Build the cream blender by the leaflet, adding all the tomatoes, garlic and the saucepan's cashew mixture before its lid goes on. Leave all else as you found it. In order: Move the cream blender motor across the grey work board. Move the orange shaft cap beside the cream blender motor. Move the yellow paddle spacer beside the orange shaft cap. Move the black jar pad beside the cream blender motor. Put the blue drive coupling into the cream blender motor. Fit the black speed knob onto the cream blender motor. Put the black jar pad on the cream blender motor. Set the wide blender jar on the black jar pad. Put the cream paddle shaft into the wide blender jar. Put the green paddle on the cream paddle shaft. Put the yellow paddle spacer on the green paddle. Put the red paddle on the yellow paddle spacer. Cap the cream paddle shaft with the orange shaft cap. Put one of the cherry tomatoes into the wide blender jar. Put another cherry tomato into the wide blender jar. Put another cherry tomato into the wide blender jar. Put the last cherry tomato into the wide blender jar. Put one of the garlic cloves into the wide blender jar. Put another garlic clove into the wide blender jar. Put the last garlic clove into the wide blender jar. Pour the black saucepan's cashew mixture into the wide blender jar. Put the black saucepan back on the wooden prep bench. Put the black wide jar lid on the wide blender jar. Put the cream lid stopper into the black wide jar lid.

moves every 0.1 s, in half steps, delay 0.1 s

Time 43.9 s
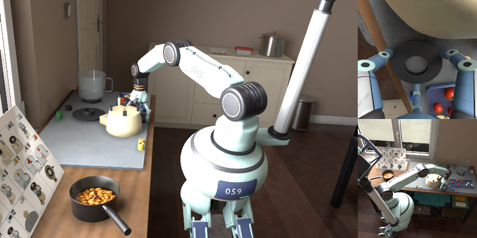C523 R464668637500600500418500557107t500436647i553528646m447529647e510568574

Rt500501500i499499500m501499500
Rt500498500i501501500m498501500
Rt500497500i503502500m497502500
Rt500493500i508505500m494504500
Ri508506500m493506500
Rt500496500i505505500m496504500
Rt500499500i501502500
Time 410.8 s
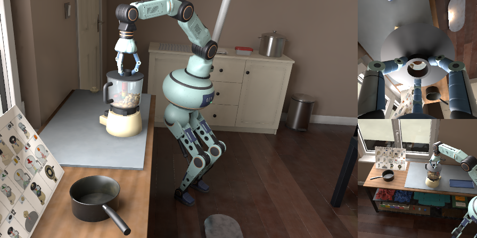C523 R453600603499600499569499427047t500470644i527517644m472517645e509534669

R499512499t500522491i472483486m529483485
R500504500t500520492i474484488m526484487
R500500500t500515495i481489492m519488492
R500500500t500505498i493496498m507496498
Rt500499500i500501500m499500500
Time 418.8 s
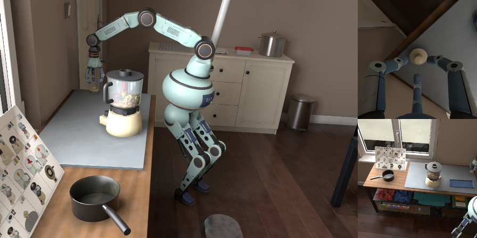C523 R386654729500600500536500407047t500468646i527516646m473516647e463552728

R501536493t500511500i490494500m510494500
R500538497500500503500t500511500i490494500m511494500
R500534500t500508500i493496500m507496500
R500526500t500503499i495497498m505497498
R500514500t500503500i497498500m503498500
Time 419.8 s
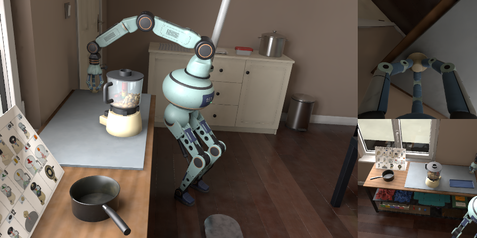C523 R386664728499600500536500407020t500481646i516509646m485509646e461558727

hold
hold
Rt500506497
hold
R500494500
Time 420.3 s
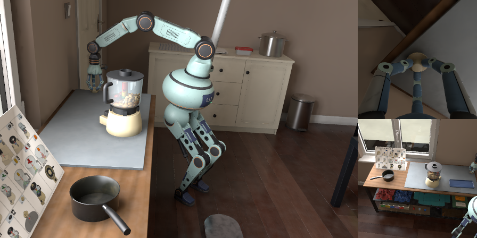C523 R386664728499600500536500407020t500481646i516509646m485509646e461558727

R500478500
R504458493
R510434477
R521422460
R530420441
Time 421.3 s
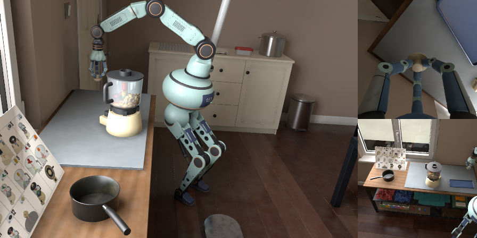C523 R397637707499600500536501407020t500481646i516509646m485509646e475535715

R545450413t500506498i491495496m509495496
R545452413m508496496
R546452412
R545452413t500506497i492495496
R546450412
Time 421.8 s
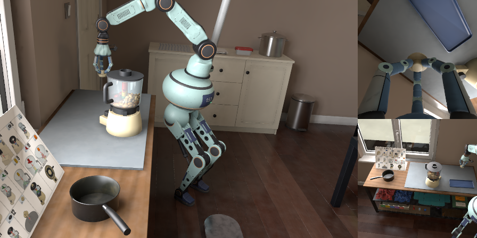C523 R408624686499600501536501407020t500481646i516509646m485509646e487526704

R545452413
R545452413
R546452415
R546450412
R545452413
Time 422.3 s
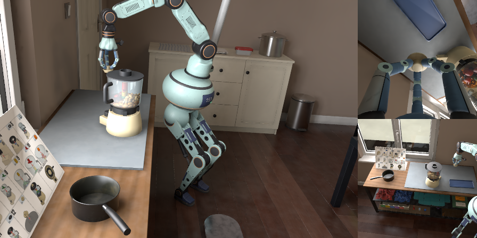C523 R422610660499600501536501407020t500481646i516509646m485509646e498521695

R545452413
R545452413
R545452413
R545452413
R546452415499500499500t500507497i490495495m509495495
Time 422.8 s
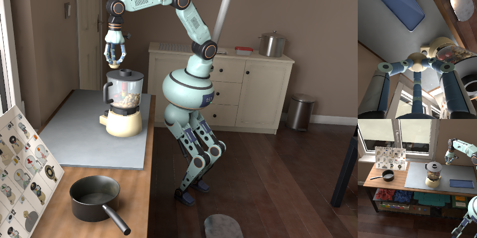C523 R435596637499600501536501407020t500481646i516509646m485509646e505521686

R546452415i491495496m508495496
R545452413t500508497i489495495m510494495
R544454415t500509496i488494494m511494494
R541460421i487493494m512494494
R536470432499498499500
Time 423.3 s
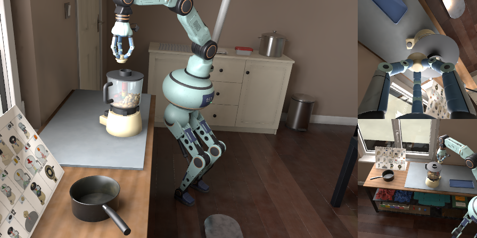C523 R447583614499600501536501407020t500482646i516509646m485508646e507527676

R522490452
R512504473
R504506487t500508497i489494495m510494495
R500502497t500506498i492495496m508496497
hold
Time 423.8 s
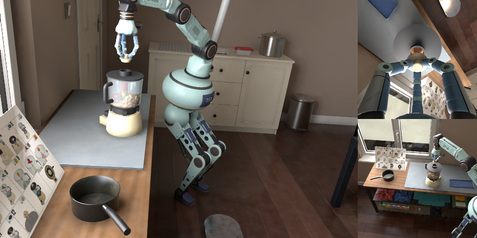C523 R453580602500600500537500407020t500482646i516509646m485508646e506537669

Rm508496496
Rt500506497
hold
hold
hold
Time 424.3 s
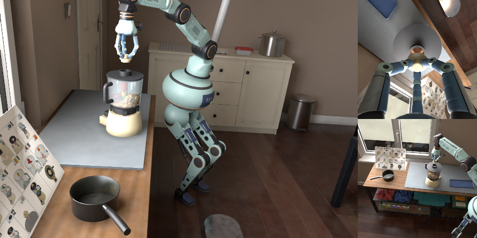C523 R453580602500600500537500407020t500481646i516509646m485508646e506536669

hold
hold
hold
hold
hold
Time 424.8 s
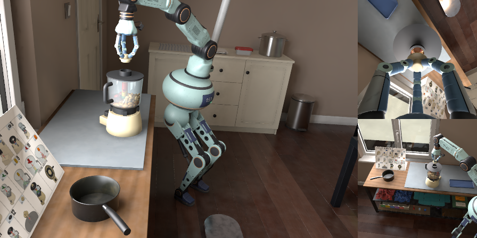C523 R453580602500600500537500407020t500481646i516509646m485508646e506536669

hold
hold
hold
hold
hold
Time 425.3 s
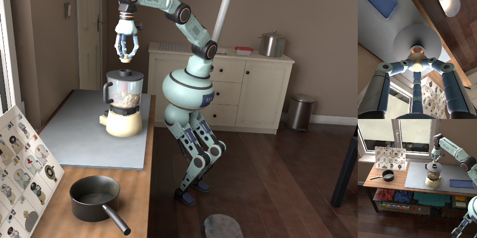C523 R453580602500600500537500407020t500481646i516509646m485508646e506536669

hold
hold
hold
hold
hold
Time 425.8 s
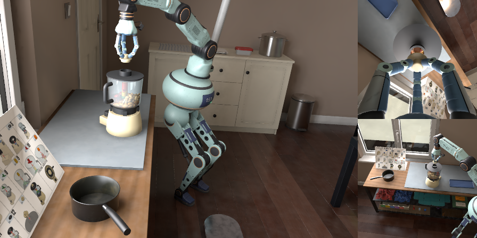C523 R453580602500600500537500407020t500481646i516509646m485508646e506536669

hold
hold
hold
hold
hold
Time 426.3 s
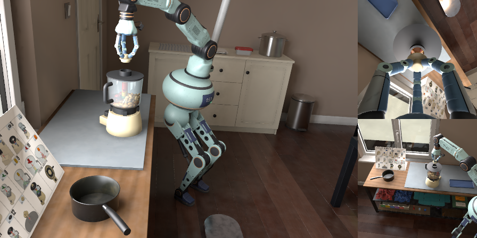C523 R453580602500600500537500407020t500481646i516509646m485508646e506536669

hold
hold
hold
hold
hold
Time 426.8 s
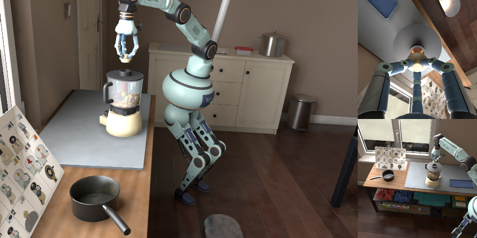C523 R453580602500600500537500407020t500481646i516509646m485508646e506536669

hold
hold
hold
hold
hold
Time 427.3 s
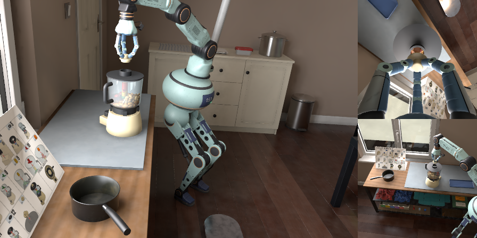C523 R453580602500600500537500407020t500481646i516509646m485508646e506536669

hold
hold
hold
hold
hold
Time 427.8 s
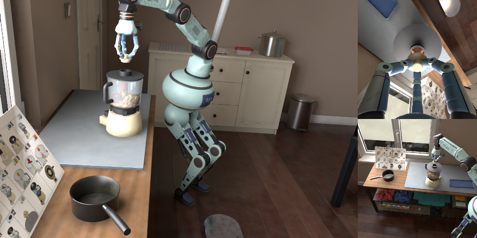C523 R453580602500600500537500407020t500481646i516509646m485508646e506536669

hold
hold
hold
R500514500t500508497i490494495m509495496
R500528500t500510496i487492493m513494494
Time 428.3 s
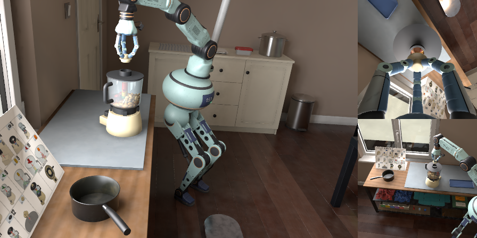C523 R453580602500600500537500407020t500481646i516509646m485508646e506536669

R500536500t500511495i486492492m513493493
R500538500
R500532500
R500524500
R501520499
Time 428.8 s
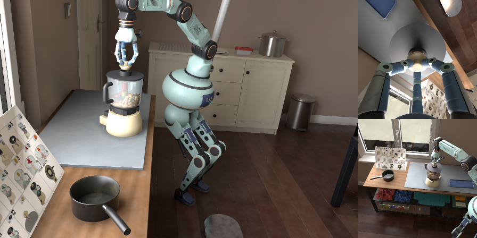C523 R453589602500600500537500407020t500482646i516509646m485508646e507534669

R501520499
R500518500
R500522500t500512494i484491491m515492492
R500520500t500513494i483489490m517491491
Rt500514493i481488489m519489489
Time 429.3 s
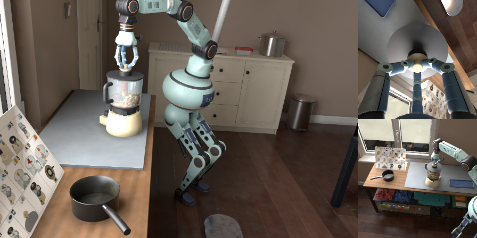C523 R453592602499600500537500407019t500482645i516509645m485509646e508533670

hold
hold
Rm519490489
hold
hold
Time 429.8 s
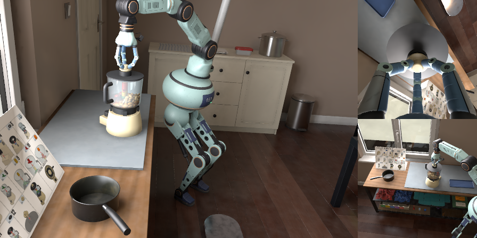C523 R453592602499600499537500407019t500483645i515509645m485508645e508533670

hold
hold
hold
hold
hold
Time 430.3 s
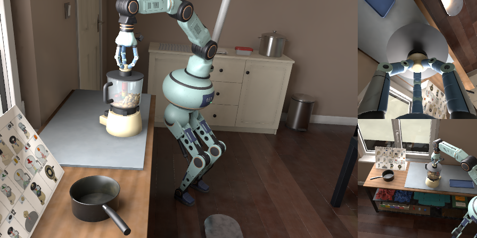C523 R453592602499600499537500407019t500483645i515509645m485509645e508533670

hold
hold
hold
hold
hold
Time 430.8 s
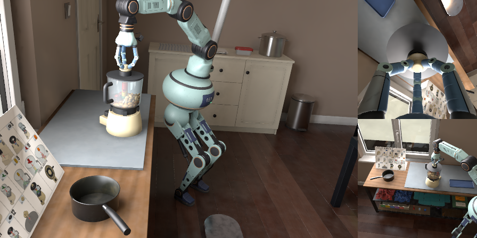C523 R453592602499600499537500407019t500483645i515509645m485509645e508533670

hold
hold
hold
hold
hold
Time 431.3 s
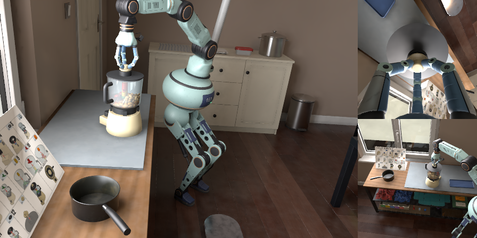C523 R453592602499600499537500407019t500483645i515509645m485509645e508533670

hold
R499520499t500517491i478485485m523488486
R499524499t500522487i471482479m529485479
R499526499t500523487i470483478m530483477
R499528499
